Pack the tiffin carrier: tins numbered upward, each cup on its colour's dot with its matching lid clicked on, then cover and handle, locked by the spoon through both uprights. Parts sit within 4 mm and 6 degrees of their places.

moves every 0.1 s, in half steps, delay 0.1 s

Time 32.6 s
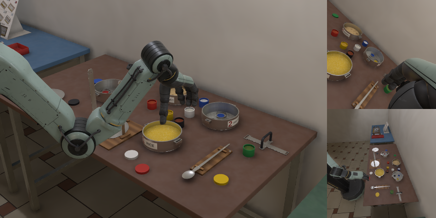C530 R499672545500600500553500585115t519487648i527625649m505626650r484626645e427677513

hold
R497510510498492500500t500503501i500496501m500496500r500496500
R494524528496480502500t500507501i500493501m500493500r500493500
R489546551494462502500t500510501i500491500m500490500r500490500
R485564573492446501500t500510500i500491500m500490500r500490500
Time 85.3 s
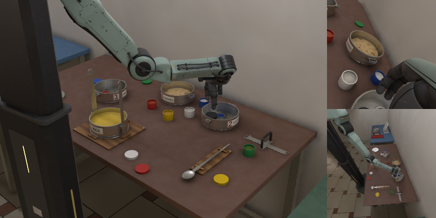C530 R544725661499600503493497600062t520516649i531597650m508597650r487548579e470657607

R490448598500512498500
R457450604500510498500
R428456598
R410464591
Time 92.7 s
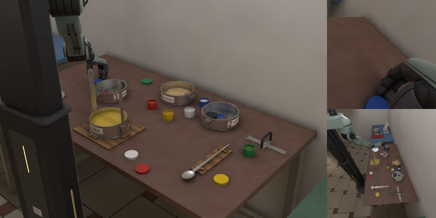C530 R400750770499600500553500585060t519516649i531595650m508596649r487548580e401664662

Rt500505500i500495500m501496500
hold
Rt500505500i500495500m500496500
Rt500505500i500495500m500496500
Ri500495500m500496500
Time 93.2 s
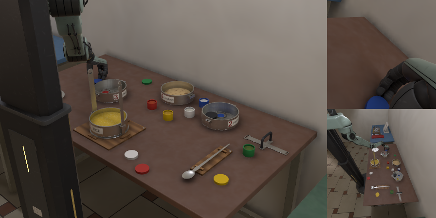C530 R400750770499600500553501585052t519520649i531590650m509591649r487548580e401664662

Rt500500499i500495500m500501500
Ri500499500
Rt500505500i500499500m500498500r500500499
Rt501510499i500497499m499495499r500500497
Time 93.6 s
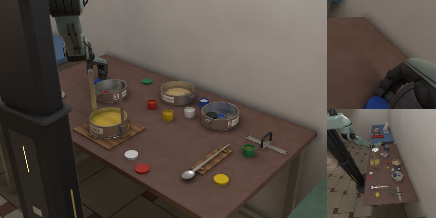C530 R400750770499600500553500585050t519520649i531589650m509590650r487548579e401664662

Rt501511499r500500496
Ri499495499m500496499r500500496
Rr500500497
Rr500500497
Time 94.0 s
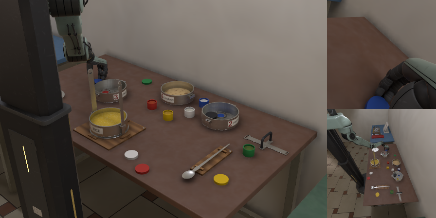C530 R400750770499600500553501585049t519521648i531588650m508590649r487548574e401664662

Rr500500497
R502504496r500501497
R502488496r500501497
R508472500
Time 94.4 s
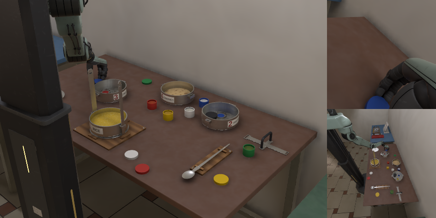C530 R401749770499600499553501585048t519522648i531588650m508590649r487549571e401666661

R527464514r500501497
R553466525500498500500
R578466531498492500500
R592462532498486500500r500502499
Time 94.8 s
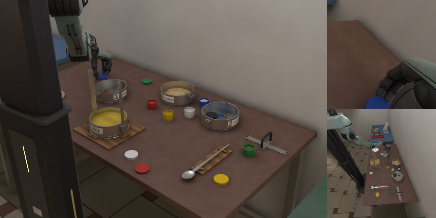C530 R414741775500600498549501587048t519522648i531588650m508590649r487550568e407664663

R595454522500476500500
R592448510502468500500
R588450502502466500500
R586450503500466500500
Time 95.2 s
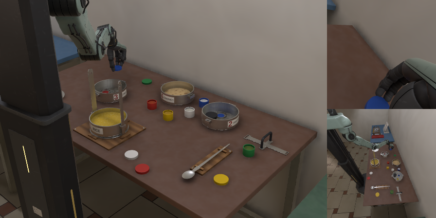C530 R432731778500600499530501595048t519522648i531588650m508590649r487552567e419664663

R570460504500472500500
R550472505500480502500
R526486502500490502500
R508494499500496500500
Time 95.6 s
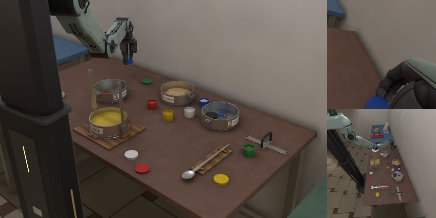C530 R443724778499600499515501599048t519522648i531588650m508590649r487552567e427662664

hold
hold
hold
hold
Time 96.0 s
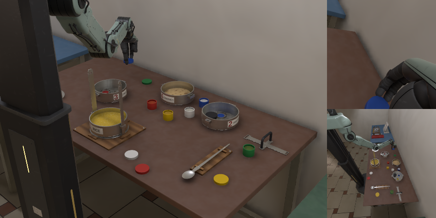C530 R443724778500600499514501599048t519522648i531588650m508590649r487552567e427662664

B500500499
B498500492
B496500480
R502498498 B493500468
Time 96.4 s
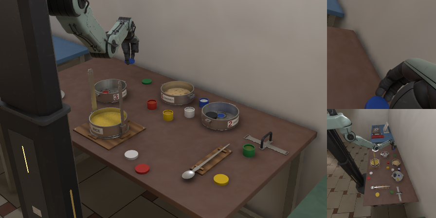C530 R448724776500600499517501599048t519522648i531588650m508590649r487552567e429662662

R504498498 B491500457
R504498498 B489500449
B488501444
R500500498 B487501441
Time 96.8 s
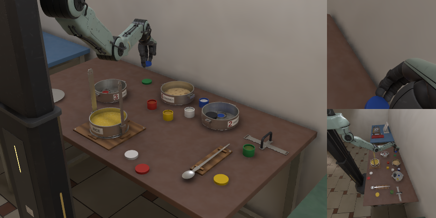C530 R480724761500600499534501594048t519522648i531588650m508590649r487552567e439662654

B487501442
R500500500 B488501445
B489501450
B491500458
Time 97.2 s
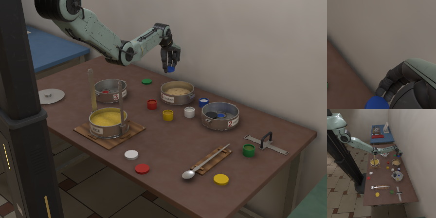C530 R506724741499600499549501587048t519522648i531588650m508590649r487552567e449662642

B493500469
R498500502 B496500480
hold
R496500504
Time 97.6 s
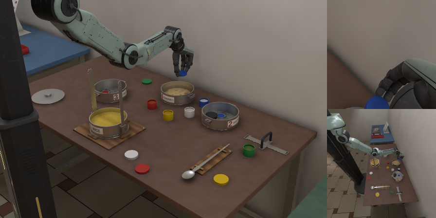C530 R513724735499600500553501585048t519522648i531588650m508590649r487552567e452662637

hold
R500500500t500509499m500495499
hold
hold
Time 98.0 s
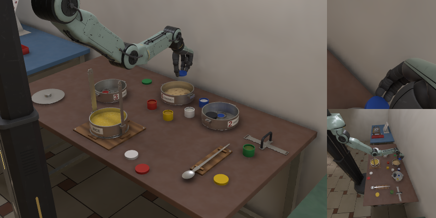C530 R513724735499600499553501585048t519521649i531588650m508589649r487552567e452662637

hold
hold
R513500483500496500500
R526500462500492500500
R544500439500488500500
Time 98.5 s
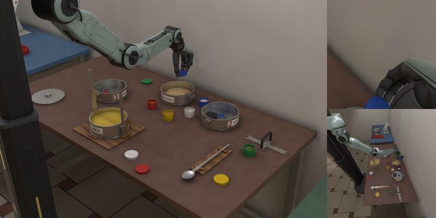C530 R515724731500600499550501586048t519521649i531588650m508589649r487552567e453663634

R559502422500486500500
R566512410500490500500
R564522406
R558530409500506502500
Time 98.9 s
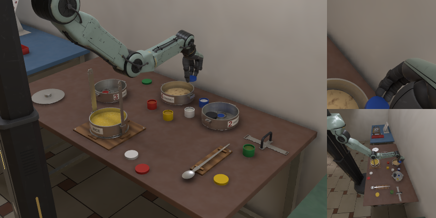C530 R529727712500600499544500590048t519521649i531588650m508589649r487552567e458668623

R551534419500514502500
R538528438498514500500
R525520459498510500500
R513510481
